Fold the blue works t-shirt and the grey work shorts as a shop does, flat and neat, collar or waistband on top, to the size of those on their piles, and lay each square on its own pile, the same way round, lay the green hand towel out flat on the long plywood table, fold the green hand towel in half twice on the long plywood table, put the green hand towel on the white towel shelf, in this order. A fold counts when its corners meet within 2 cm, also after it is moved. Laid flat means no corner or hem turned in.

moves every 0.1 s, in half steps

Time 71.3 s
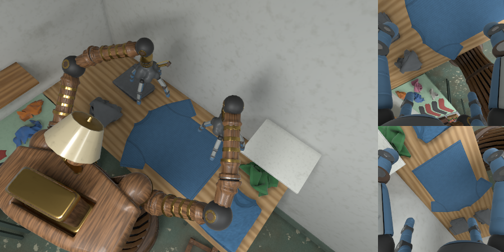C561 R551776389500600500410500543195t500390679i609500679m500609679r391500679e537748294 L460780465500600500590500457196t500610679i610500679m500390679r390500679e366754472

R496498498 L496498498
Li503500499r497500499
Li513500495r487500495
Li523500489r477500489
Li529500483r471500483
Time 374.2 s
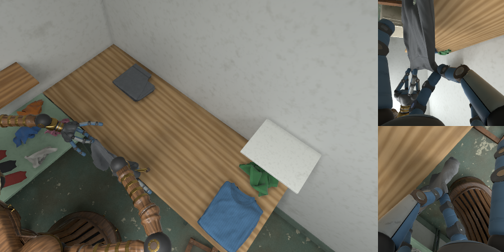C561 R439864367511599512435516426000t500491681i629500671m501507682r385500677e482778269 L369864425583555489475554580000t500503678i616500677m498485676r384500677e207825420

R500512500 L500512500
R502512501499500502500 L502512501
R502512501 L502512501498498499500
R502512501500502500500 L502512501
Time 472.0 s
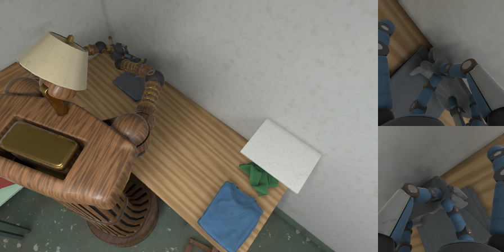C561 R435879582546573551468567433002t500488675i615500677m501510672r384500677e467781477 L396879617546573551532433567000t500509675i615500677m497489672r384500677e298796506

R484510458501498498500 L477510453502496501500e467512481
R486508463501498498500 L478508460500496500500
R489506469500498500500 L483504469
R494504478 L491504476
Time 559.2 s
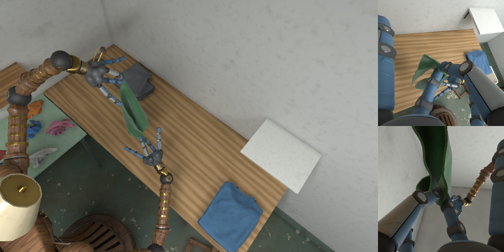C561 R449849421446455571472430434000t500491682i629500671m503506682r376500674e472900269 L429754452573566519569429484000t500511679i623500675m500494681r384500677e299775438

R553486458500498474500 L501522518496490505500
R553486464500498476500 L503522519496490505500
R555486469498498475500 L505522518497492503500
R555486474499498473500 L507524518495492502500
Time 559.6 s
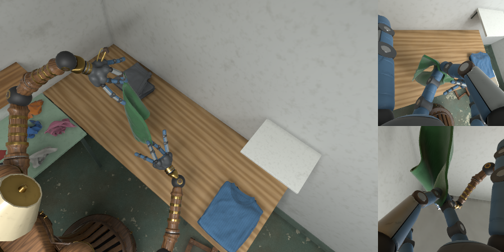C561 R461846414438467571459436435000t500491682i629500671m503506682r376500674e485890263 L429759457569569522571430491000t500511679i623500675m500494681r384500677e299776438

R555486480499498473500 L507526518495490502500
R556488487500498474500t500537473 L508526517496490505500
R554488491500498474500 L510526517496490505500
R553488493498498475500 L512526516497490503500
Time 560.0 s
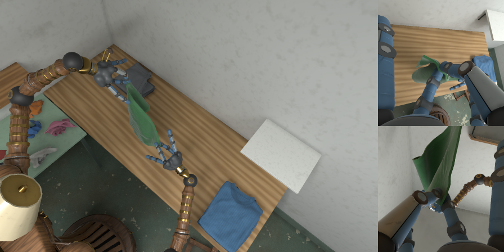C561 R473845411431480570448445434000t500491682i629500671m504506682r376500674e495878262 L432766462566571524574432500000t500511679i623500675m500494681r384500677e301776439

R554486495498500475500 L512530516497492503500e521514507
R553486499500500474500 L512530516495492502500
R552488501500498474500 L512530516494490504500
R552488501499498473500 L512530516496490505500
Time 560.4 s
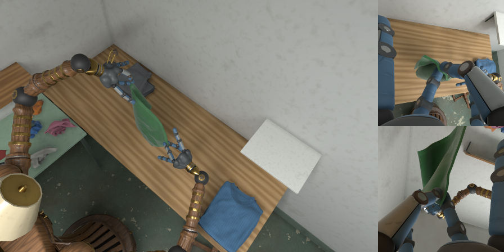C561 R485843412428494569439456434000t500491681i629500671m504506682r376500674e503865264 L435773466562574526575434508000t500511679i623500675m500494681r384500677e304778440

R550486500499500473500 L515530515497492503500
R548484501498500475500 L516532514495492502500
R546484500498500475500 L514532513495490502500
R546486500499500473500 L513532515497490503500
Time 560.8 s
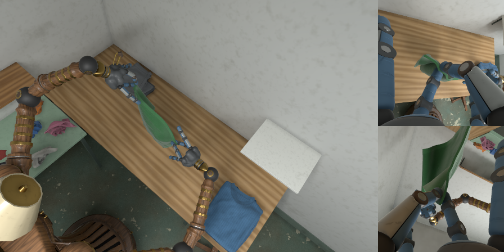C561 R497841412428509569432468434000t500491681i629500671m504505682r376500674e508852267 L439781470559576527576436515000t500511679i623500675m500494681r384500677e307780440

R544484500500500474500 L514532513497490503500
R542484499500498474500 L515534511496490505500
R541484501499498473500 L515534511494492504500
R539486502499500473500 L514534513495492502500
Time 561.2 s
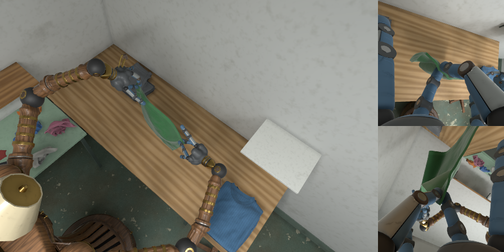C561 R507838413431524568428482433000t500491681i629500671m504505682r376500674e512841271 L442789474555579528576439523000t500511679i623500675m500494681r384500677e311781441

R537486501498500475500 L516536514497490503500
R538484499498500475500 L516536514497490503500
R537484501499500473500 L517536512495490502500
R534486502499498473500 L517538512495490502500
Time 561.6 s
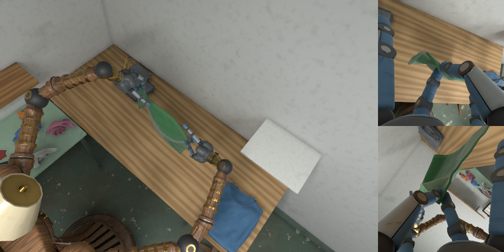C561 R516836413436537567426496432000t500491681i629500671m505506682r376500674e513830273 L447798477551581529575442531000t500511679i623500675m500494681r384500677e316783441

R531486505499498473500 L517540512497492503500
R530486507499500473500 L519540513496492505500
R530486507499500473500 L519540513494490504500
R530486507500500474500 L519540513495490502500e537524501
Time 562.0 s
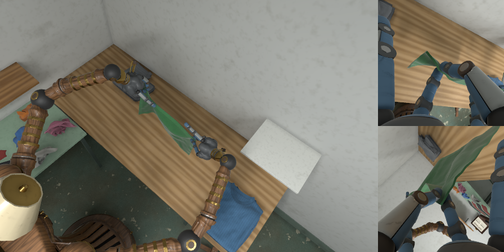C561 R524834415444550566428510432000t500491681i629500671m505506682r376500674e514820277 L451808480546584529575446539000t500511679i623500675m500494681r384500677e322786442

R529486508500500474500 L520542513497492503500e539526500
R527486512499498473500 L520544513497492503500
R527488512499498473500 L520542513497490503500
R526490511499500473500 L522542514497490503500
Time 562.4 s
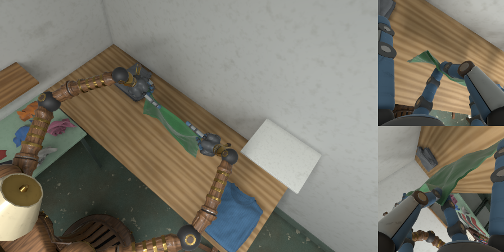C561 R531832418454560566432524431000t500491681i629500671m505506682r376500674e514812281 L456818484542586529573449545000t500511679i623500675m500494681r384500677e328790442

R525488513499500473500 L522544514495490502500
R525488513500500476500 L520544513495492502500
R521490511499500478500 L517536512497492503500
R514492508499500482500 L514528508499494502500
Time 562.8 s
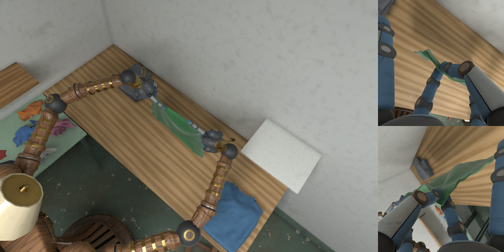C561 R537830421465568565437535430000t500491681i629500671m505506682r376500674e512806285 L461827487538588528571453552000t500511679i623500675m500494681r384500677e336793441

R507494505500500489500 L507516505499496502500
R504496502501500494500 L502510501
R500496500500500496500
hold
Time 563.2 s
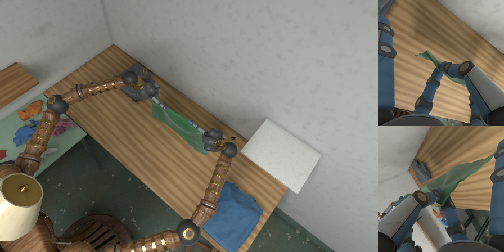C561 R538830422468569565439537430000t500491681i629500671m505506682r376500674e512804286 L462830488537588528571453552000t500511679i623500675m500494681r384500677e338794441

hold
hold
L498498499
hold
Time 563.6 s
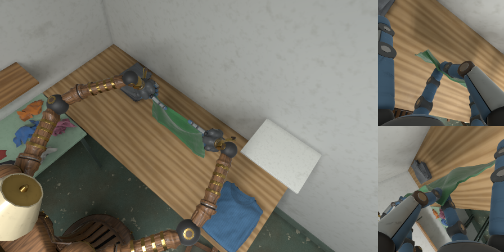C561 R538830422468569565439537430000t500491681i629500671m505506682r376500674e512804286 L462830488537588528571453552000t500511679i623500675m500494681r384500677e338794441

R494496499
hold
hold
hold
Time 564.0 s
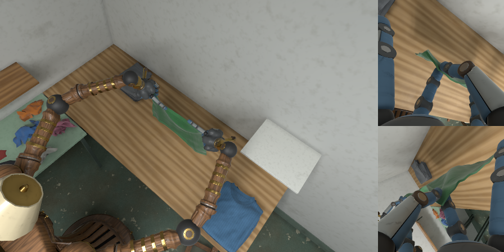C561 R538830422468569565439537430000t500491681i629500671m505506682r376500674e512804286 L462830488537588528571453552000t500511679i623500675m500494681r384500677e338794441

hold
hold
hold
hold
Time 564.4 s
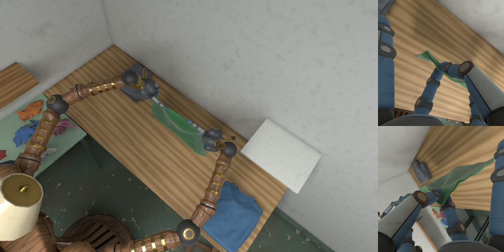C561 R538830422468569565439537430000t500491681i629500671m505506682r376500674e512804286 L462830488537588528571453552000t500511679i623500675m500494681r384500677e338794441

hold
hold
hold
hold
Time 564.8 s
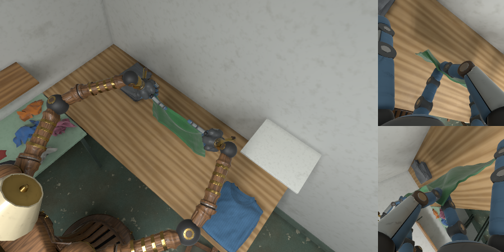C561 R538830422468569565439537430000t500491681i629500671m505506682r376500674e512804286 L462830488537588528571453552000t500511679i623500675m500494681r384500677e338794441

hold
hold
hold
hold
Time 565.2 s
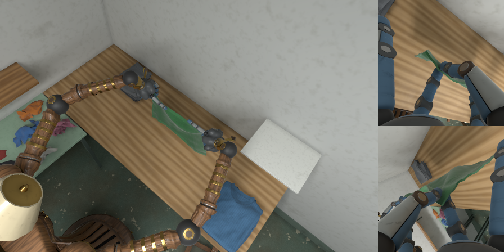C561 R538830422468569565439537430000t500491681i629500671m505506682r376500674e512804286 L462830488537588528571453552000t500511679i623500675m500494681r384500677e338794441

hold
hold
hold
hold
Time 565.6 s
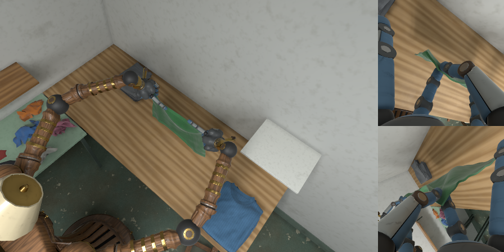C561 R538830422468569565439537430000t500491681i629500671m505506682r376500674e512804286 L462830488537588528571453552000t500511679i623500675m500494681r384500677e338794441

hold
hold
R500502500 L497502501
R504510502 L499508506
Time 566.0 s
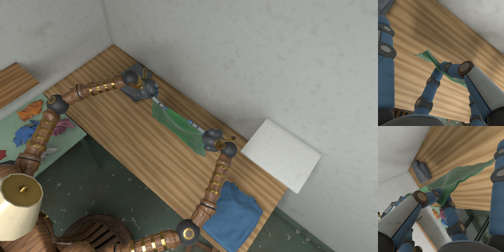C561 R538831422468569565439537430000t500491681i629500671m505506682r376500674e512804286 L462830488537588528571453552000t500511679i623500675m500494681r384500677e338795441

R508520506 L503520512
R514528508 L506530516
R517542512 L509540519
R519552513 L508548521
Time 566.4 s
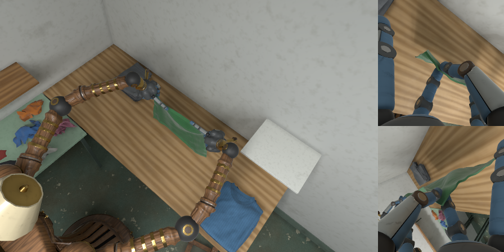C561 R542839425468569565439537430000t500491681i629500671m505506682r376500674e511807290 L464838493537589528571453553000t500511679i623500675m500494681r384500677e340798441

R514556508501500498500 L504556515
R505556502 L500558509
R498558495500500496500 L494556499501500498500
R490556487501498494500 L487556490
